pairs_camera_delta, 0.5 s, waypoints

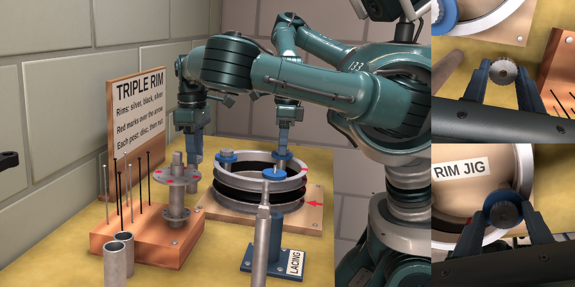R 176 11 1120, -4 96 28, 15 -27 95, 48. L -48 31 1011, 4 97 25, -32 25 -92, 33. Base. Camera 456, 4 -96 -29

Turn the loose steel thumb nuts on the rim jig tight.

R: position x=+1 y=+0 z=+1 rotation rx=+2.8 ry=-58.0 rz=-17.0 | L: position x=+0 y=+0 z=+0 grip=-33 | base forward=+0 left=+0 turn_left=+0.0
